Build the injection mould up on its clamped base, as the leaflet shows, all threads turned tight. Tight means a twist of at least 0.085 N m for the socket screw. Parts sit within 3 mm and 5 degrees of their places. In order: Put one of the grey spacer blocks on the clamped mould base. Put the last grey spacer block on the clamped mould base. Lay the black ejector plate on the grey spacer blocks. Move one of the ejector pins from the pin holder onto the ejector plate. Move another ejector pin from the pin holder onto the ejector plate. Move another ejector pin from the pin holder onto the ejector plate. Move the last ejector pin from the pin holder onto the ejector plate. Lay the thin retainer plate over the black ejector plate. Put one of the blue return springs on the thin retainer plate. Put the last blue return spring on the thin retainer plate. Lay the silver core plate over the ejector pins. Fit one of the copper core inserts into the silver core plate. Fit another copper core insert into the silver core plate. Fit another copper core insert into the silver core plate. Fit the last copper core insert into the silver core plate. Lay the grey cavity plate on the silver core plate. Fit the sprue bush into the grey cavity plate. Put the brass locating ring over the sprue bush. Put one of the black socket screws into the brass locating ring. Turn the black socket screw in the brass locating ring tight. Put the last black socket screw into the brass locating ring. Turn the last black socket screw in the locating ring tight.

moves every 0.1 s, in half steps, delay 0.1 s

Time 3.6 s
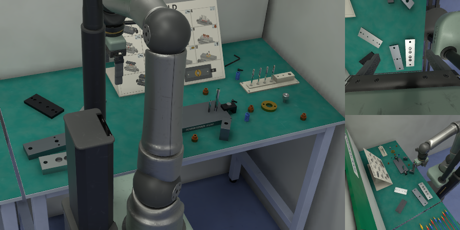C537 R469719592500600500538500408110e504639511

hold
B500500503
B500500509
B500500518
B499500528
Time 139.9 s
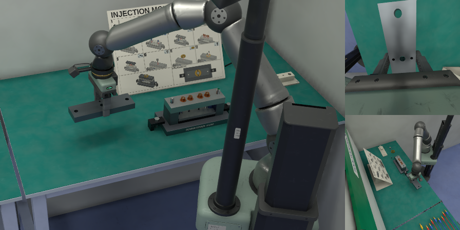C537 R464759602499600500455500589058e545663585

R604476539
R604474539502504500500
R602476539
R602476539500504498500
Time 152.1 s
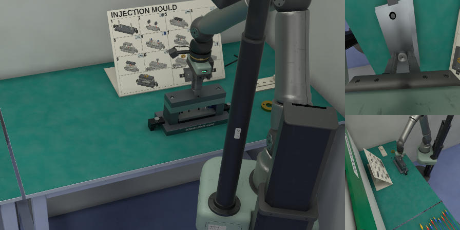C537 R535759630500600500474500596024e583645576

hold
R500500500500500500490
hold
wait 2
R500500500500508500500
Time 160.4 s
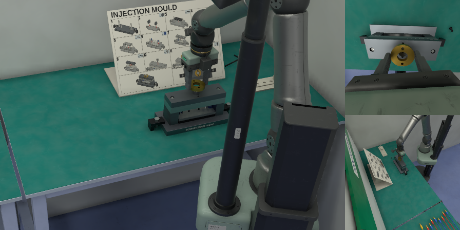C537 R535753630499600500587500549055e580643570

R500504500498500498500
R502510500
R500512502
R500510500
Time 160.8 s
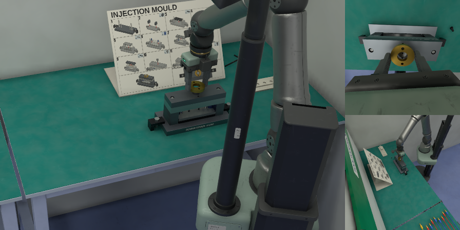C537 R536755630500600499587500549055e580643571

R500512500
R502514500
R500516500
R500516500
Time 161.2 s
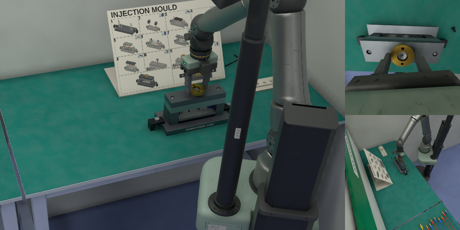C537 R536758630500600499587500549055e579644573

R500510500
hold
hold
R500502500500498500513
hold
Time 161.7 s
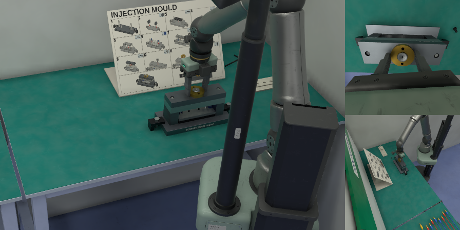C537 R536759630500600499587500549055e579645574

hold
hold
R500486500
R500458500
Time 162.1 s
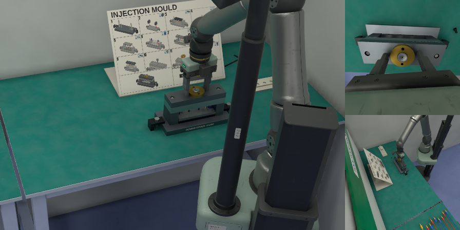C537 R536760630500600499587500550068e579645574

R512448519500492500500
R531464552500480500500
R545492576500470500460
R550516584500466500460
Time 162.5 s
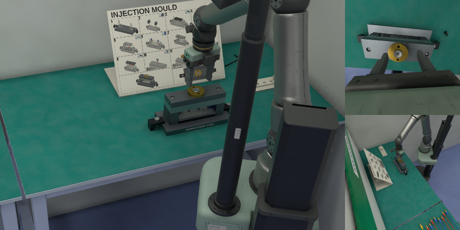C537 R539751635500600499583500556068e581644572

R552532586500466500476
R552538586500466500500
R550538584502466500500
R550538584502466500500
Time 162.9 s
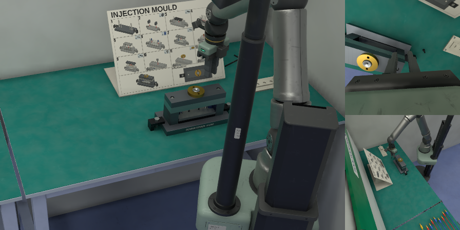C537 R550757654500600499566501575023e584649586

R550538584500466500500
R550538584500466500500
R550538584502468500500
R550538584502468500500
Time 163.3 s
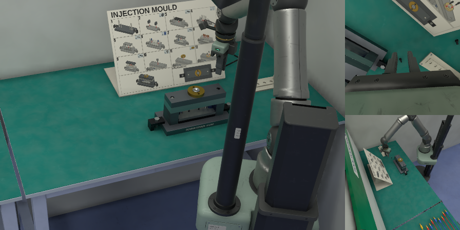C537 R560765672500600499544501590023e589659601

R550538584502466500500
R550538586502466500500
R550538584502466500500
R550540584500466500500
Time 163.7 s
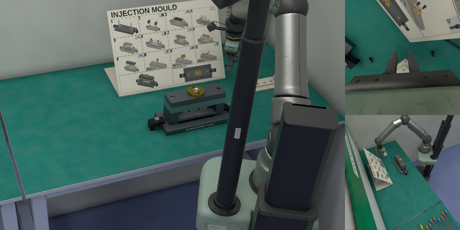C537 R571773691500600499520501598023e595672615

R547536578500470500500
R538530567502474500500
R526518544502482500500
R512508519
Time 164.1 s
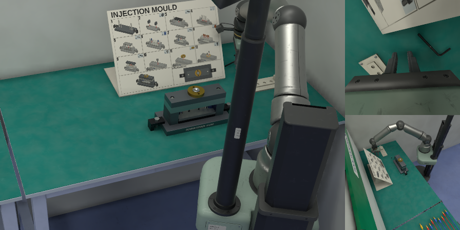C537 R581781708500600499497501600023e599690626

hold
hold
hold
hold
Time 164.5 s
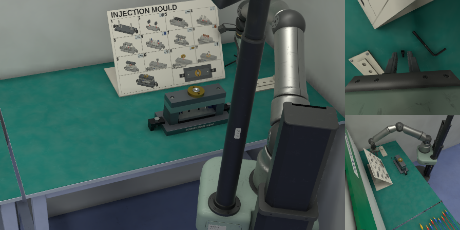C537 R583782710500600500493500600023e599692627

R500510500
R500522502502502502500
R498528502
R500524500
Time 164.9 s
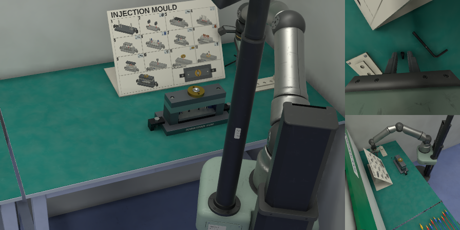C537 R583785710500600501494499600023e600693627

R500516500
hold
hold
R500500500500500500477
hold
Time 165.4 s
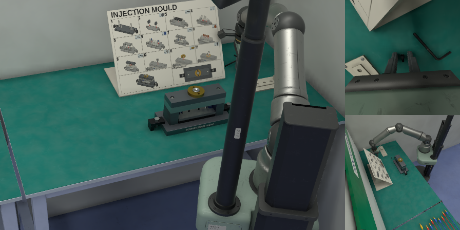C537 R583788710499600501494499600023e600695628

hold
hold
R500494500
R500474500
R497454494
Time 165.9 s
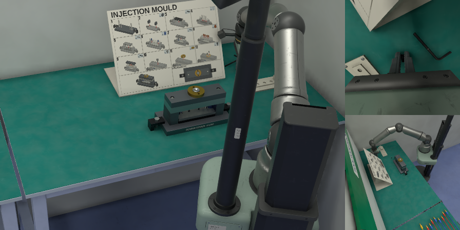C537 R583787710500600500494499600009e600694628

R483460463
R468480433
R460500415
R460512411
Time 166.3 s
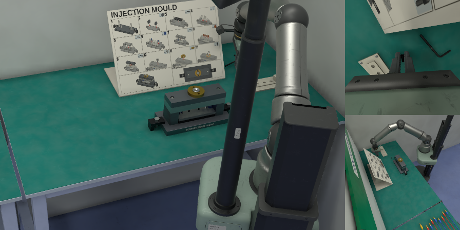C537 R579780703500600501494499600009e599684622

R458518411
R458516415
R465514427
R475512442
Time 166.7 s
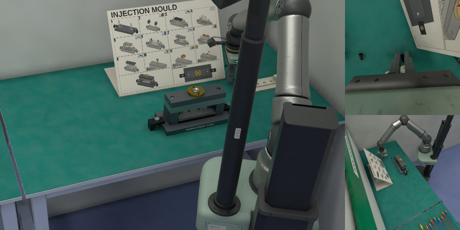C537 R570783684500600501494499600009e597672614

R485508467
hold
hold
hold
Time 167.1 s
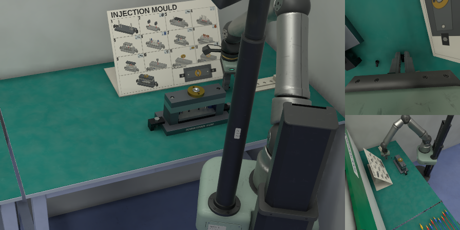C537 R567785676500600501494499600009e595669611

R500506500
R500510500
R500512500
R500512500
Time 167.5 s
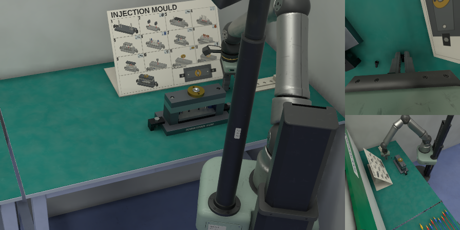C537 R567786676500600500494500600009e595669612

hold
hold
hold
hold
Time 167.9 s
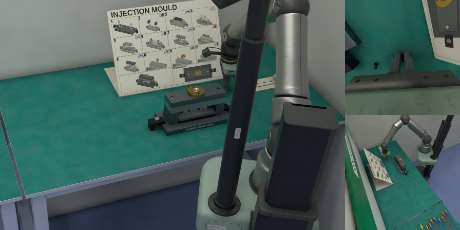C537 R567788676500600501494499600009e595670613

R500500500500500500510
hold
hold
hold
R500498500500502500500
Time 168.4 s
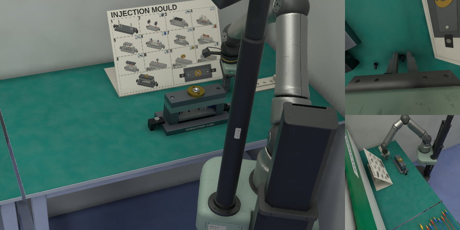C537 R567788676500600501494499600019e595670613

R500484500500510500500
R500468500500520502500
R500472502500540504500
R500488502500558504505
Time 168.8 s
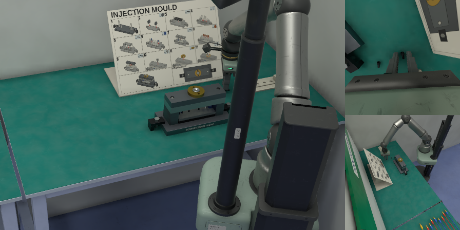C537 R567783676499600501506499600019e594668611

R498494500500566502500
R498492500500566502500
R498492500502566504500
R498494500502566504500
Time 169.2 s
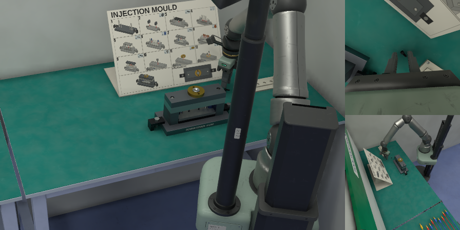C537 R566782676497600502553500585024e591666609

R498496500502566504500
R498498502502568502500
R498496502502566502500
R498496502504566502500
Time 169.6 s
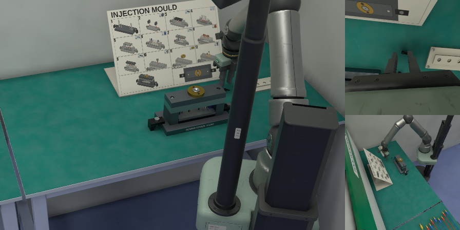C537 R566781676497600506588500548024e586664606

R500498500504566502500
R498500500504566500500
R498502502504566500500
R498502500502566500500
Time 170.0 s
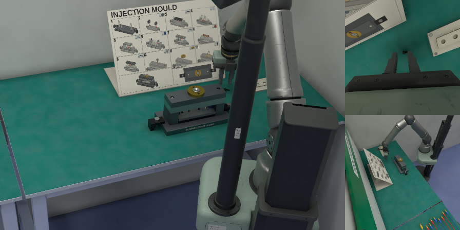C537 R566780676501600510600500500024e579663604

R500502500502566500500
R500500500504566498500
R500500498504568496500
R498502498502568498500
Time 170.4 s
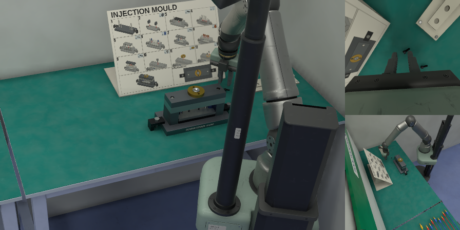C537 R566781676507599510587499451024e571663602

R498502500502566498500
R500502500502566498500
R500502498504566496500
R500500498504566496500
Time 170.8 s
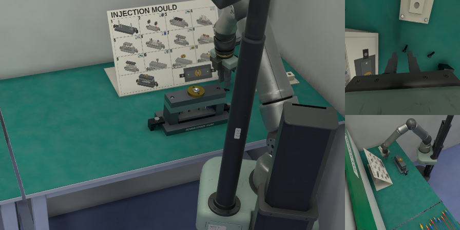C537 R566781676513599506552499415024e562666602

R498502496502566498500
R498502498502562498500
R500502500502538498500
R500500500
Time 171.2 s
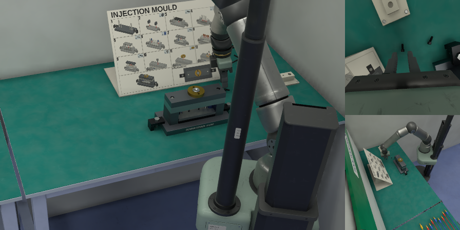C537 R565781676517599501508500400024e554670602

R502500500500502500500
hold
R500500500
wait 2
R498512500
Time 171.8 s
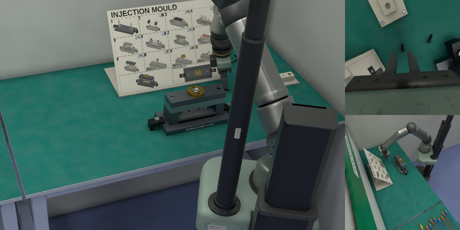C537 R565781676517599501506500400024e554670602

R498522498500498500500
R498528498
R500524500
R500516500
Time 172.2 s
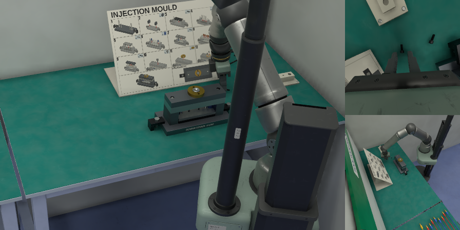C537 R565786675517599501506500400024e553672603

hold
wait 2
R500500502500500500476
hold
R500500500
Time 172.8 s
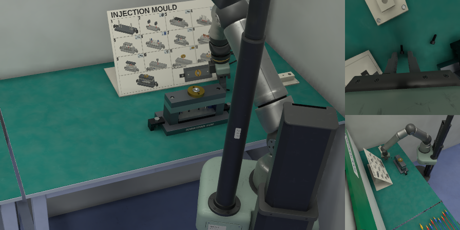C537 R565787675517599501506500400024e553673604

hold
R500484500
R500454500
R493426495499492508500
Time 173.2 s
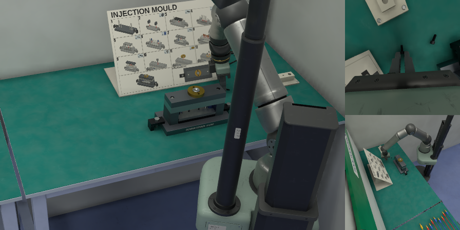C537 R565786675517599501506500400009e553673603

R481408486498480524500
R471412472493472537500e569436462
R460432459490466545500e570450472
R454452454486460547500
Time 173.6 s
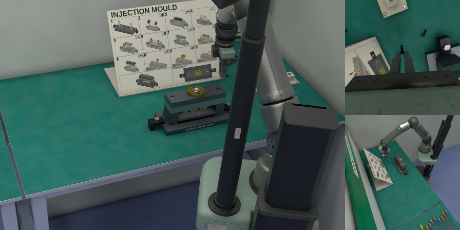C537 R561768672501600500519500402009e563661596

R453462448482460548500
R453470446478460548500
R453474446474460546500
R455476444470460543500
